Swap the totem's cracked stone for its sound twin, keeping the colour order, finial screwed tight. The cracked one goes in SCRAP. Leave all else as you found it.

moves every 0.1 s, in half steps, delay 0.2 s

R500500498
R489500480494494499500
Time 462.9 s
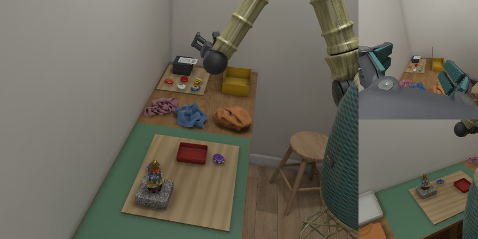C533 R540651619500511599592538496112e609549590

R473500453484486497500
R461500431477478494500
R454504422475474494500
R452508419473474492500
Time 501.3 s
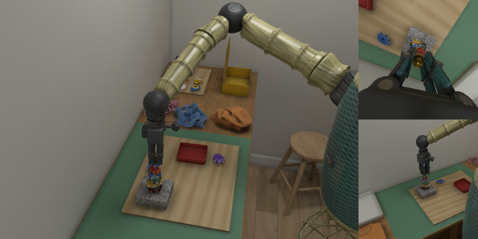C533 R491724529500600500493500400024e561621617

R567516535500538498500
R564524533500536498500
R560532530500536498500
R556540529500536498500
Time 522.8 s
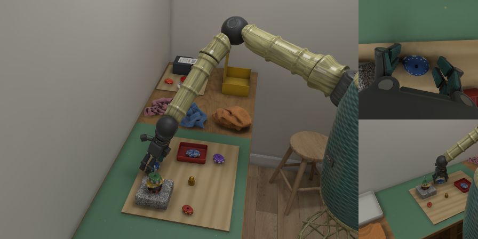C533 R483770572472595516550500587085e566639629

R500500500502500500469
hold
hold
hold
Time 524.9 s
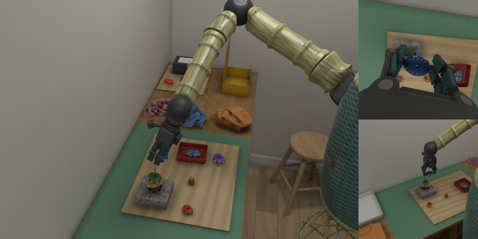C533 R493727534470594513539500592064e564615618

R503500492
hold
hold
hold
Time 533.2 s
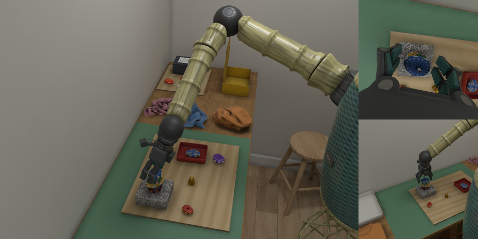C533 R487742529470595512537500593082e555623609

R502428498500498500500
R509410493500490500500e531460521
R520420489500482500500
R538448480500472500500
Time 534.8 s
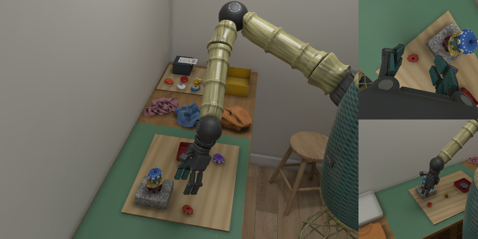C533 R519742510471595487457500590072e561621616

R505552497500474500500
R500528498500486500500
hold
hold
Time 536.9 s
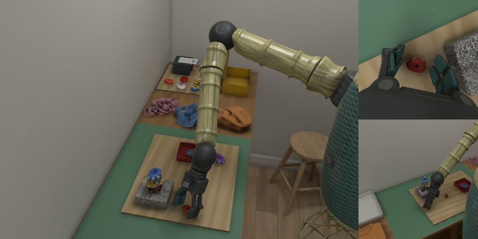C533 R519769508475595480438500579072e552638611

hold
hold
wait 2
R500468500500498500500
R498436500500496500500
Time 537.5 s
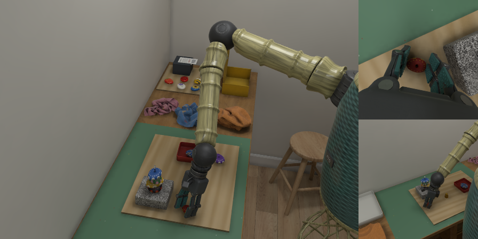C533 R519769508475595480438500579048e552638611

R495414503500492500500e525434510
R493408507500490500500e532430515
R485410516500492498500e536434516
R474412522502492498500
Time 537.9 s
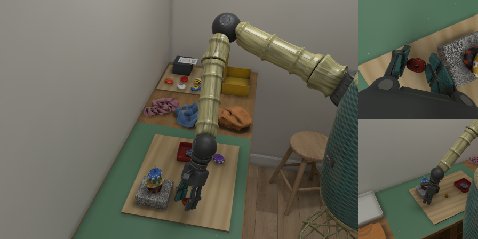C533 R519757508475595479435500576048e556629613

R465420531500490500500
R457428538500490500500
R448440548500492500500
R441456553500492500500
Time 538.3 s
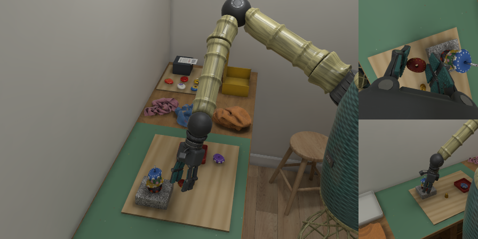C533 R513738513477595477430500572048e565615618

R436470554500492500500
R436482554502492500500
R448492546502492500500
R464496533
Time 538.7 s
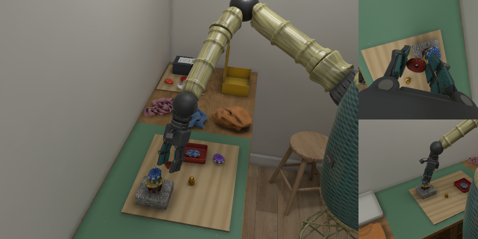C533 R501727525479595476426501567048e572613625

R481498515500498502500
R495498503
hold
hold
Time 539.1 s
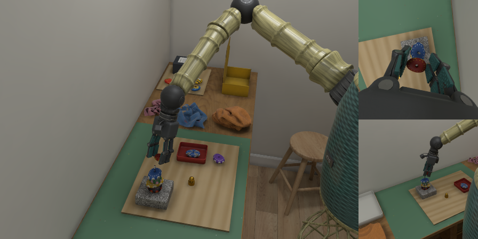C533 R492726532480595475423501564048e573616628

hold
hold
hold
R490500486
R482500475
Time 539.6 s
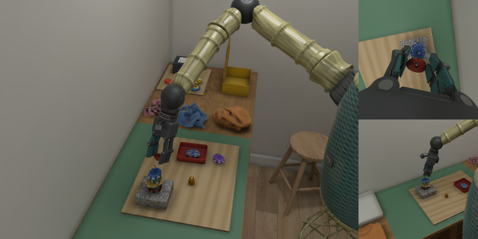C533 R492726532480595475423500564048e573616628

R480500472
R485500477
R490502486
R495504495
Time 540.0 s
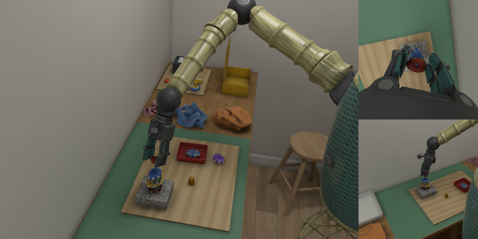C533 R489727528480595475423500564048e570616624

R498506498
R500510498
R500510498
R500510498
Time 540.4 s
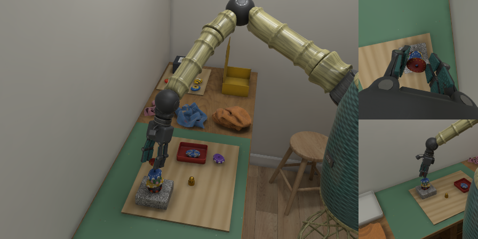C533 R488728527480595475423500564048e568617623

R502508500
R502506500
hold
hold
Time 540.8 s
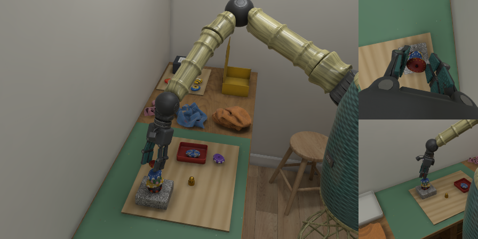C533 R488730527480595475423500564048e567618622

R500500498
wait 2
R500506500
R500512500
R500514498
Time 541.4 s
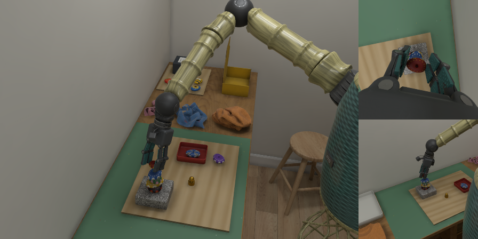C533 R488731526480595475423500564048e567618622

R500512498
R502508500
hold
hold
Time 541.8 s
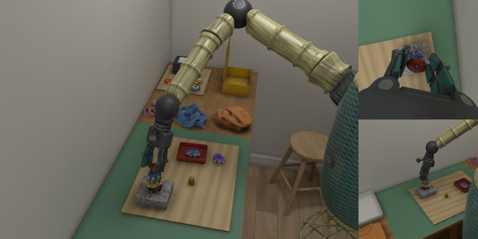C533 R488734526480595475423500564048e566619622

R500498498
R500500498
R500506498
R500512500
R500514500
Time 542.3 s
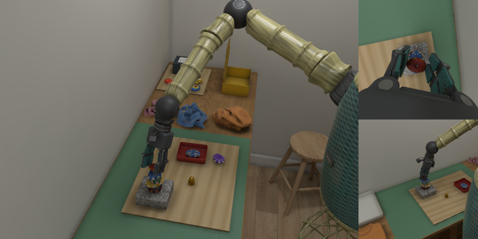C533 R488734526480595475423500564048e566619622

R500512498
hold
R500504498
hold
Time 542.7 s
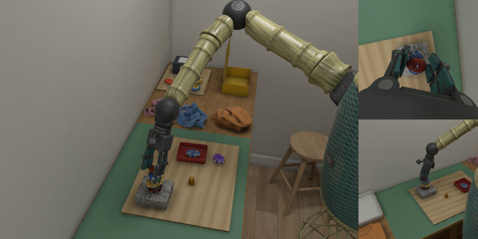C533 R488737526480595475423500564048e565620621

hold
R500502500500500500517
hold
R500500498
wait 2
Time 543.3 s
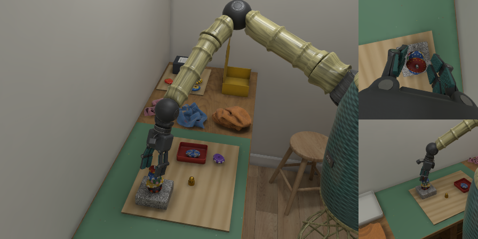C533 R488737527480595475423500564058e565620621

hold
R502466500
R506434503
R528430515505500497500
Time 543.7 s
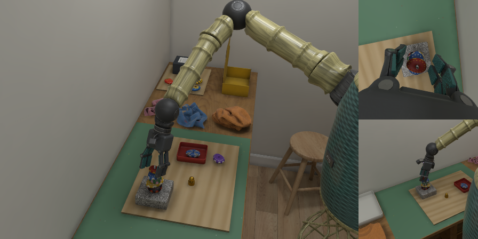C533 R488737526480595475423500564065e565620621

R552446529510500491500
R571474540510500491500
R581502548510500491500e548492542
R585520550512500490500e542504541
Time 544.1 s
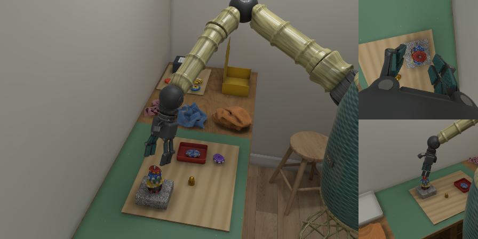C533 R494723530482596478423500564065e572613625

R583532550512500490500e535504532
R574546542512500490500
R569560540512500490500
R555574533510500489500
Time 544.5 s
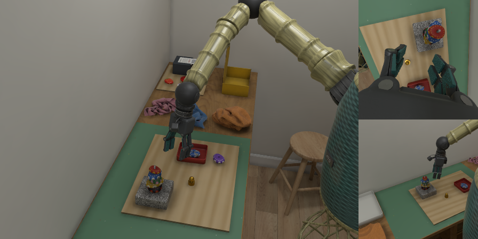C533 R511726541488598485423500564065e582613634

R546586528510500489500
R532590517511500492500
R519588509511500492500
R510572504509500493500
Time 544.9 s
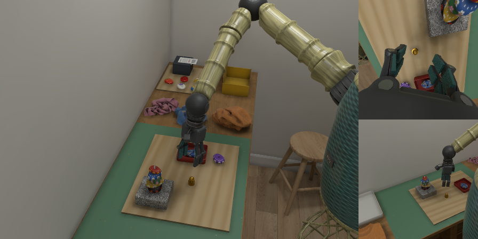C533 R524742548495600493423501564065e581617635

R506552503505500497500
R502526500502500498500
hold
R500498498
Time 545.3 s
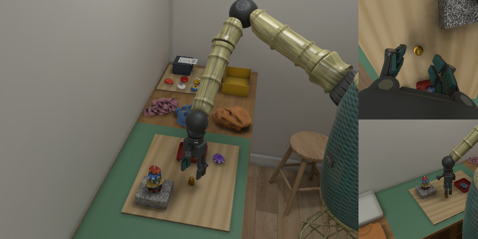C533 R527759550500600499423500564065e572622630

hold
hold
hold
R495524491500500500483
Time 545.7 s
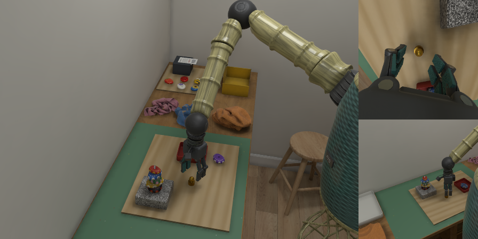C533 R527759550500600500423500564065e571622629

R492546485e469532479
R494550489e472534483
R496540497
R502520500
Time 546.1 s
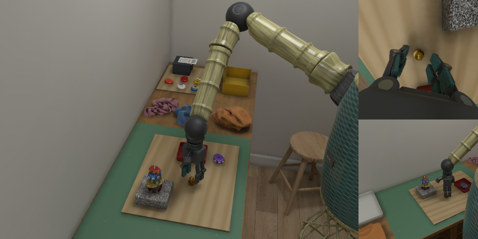C533 R526765548500600500423500564048e568626627

R502506500
R500500498
hold
R500498500500500500467
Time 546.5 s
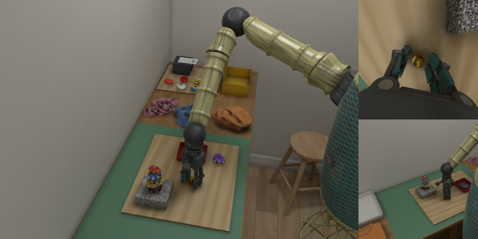C533 R526770548500600500423500564048e566629625

R500498500
hold
hold
hold
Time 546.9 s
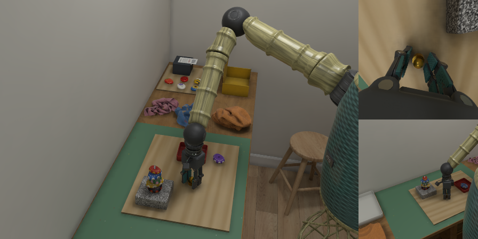C533 R526770548500600500423500564030e566629625

hold
R500468498500498500500
R498436498500494500500
R494416497500490500500
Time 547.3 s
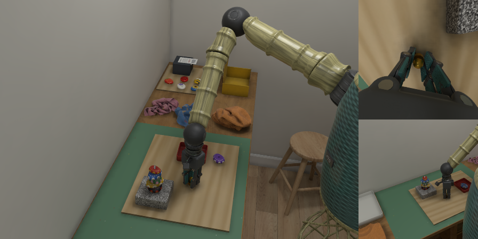C533 R526770548500600500423500563024e566629625

R491410494500488500500
R481408493500488500500
R471412489502488498500
R458418485502488498500
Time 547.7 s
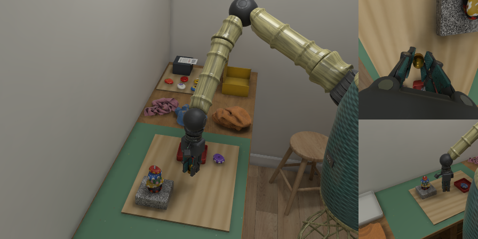C533 R524751547500600499418500557024e572619628

R446426481500488500500
R435440475500488500500e487488480
R425454474500488500500e474496471
R419470473500488500500
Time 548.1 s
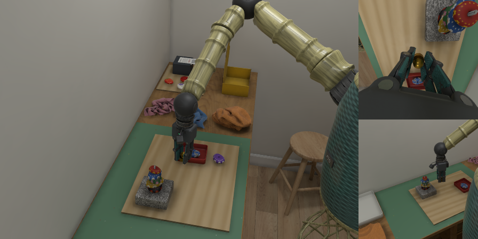C533 R514734544500600500413500549024e574611626

R421480473500488502500
R437488478500490502500
R456496485500494502500
R477498492500496502500
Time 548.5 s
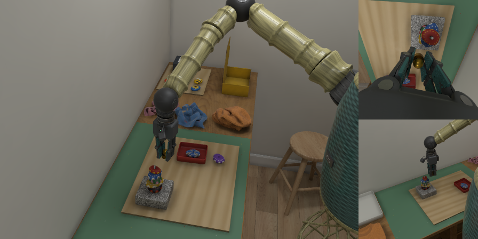C533 R497728538501600500409501541024e567611619

R494500497
hold
hold
hold
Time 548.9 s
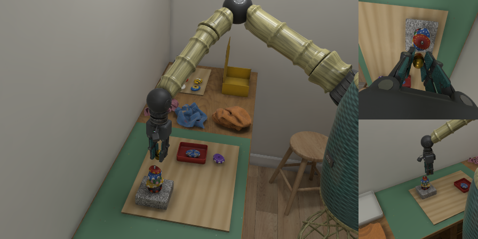C533 R493728537500600500408500539024e564612615

hold
R500498500
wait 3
R493500481
R487500466
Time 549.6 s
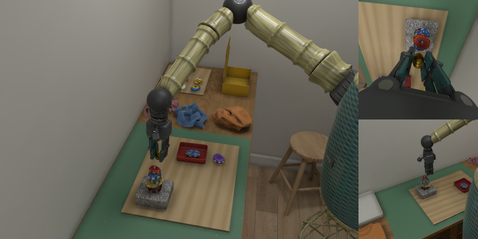C533 R493728537500600500408500539024e564612615

R486500463
R487498469
R493500481
R497502491
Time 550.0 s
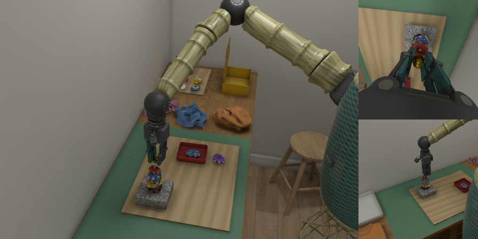C533 R490728531500600500408500539024e560612611

R498506498
R498508498
R500508498
R500508498
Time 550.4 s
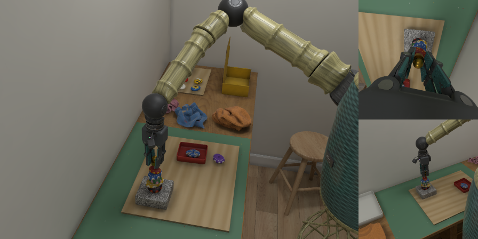C533 R489728529500600500408500539024e559613609

R502508500
R502506500
hold
hold
